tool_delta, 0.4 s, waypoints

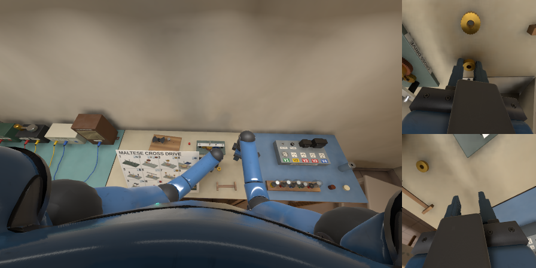R 225 853 353, 0 100 0, 43 0 90, 39. L 40 923 304, -17 98 5, -28 0 -96, 25. Base. Camera 941, 0 86 51, 100 0 0

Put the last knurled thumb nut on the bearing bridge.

R506490504500500504500 L471428406492498471475 B500500500
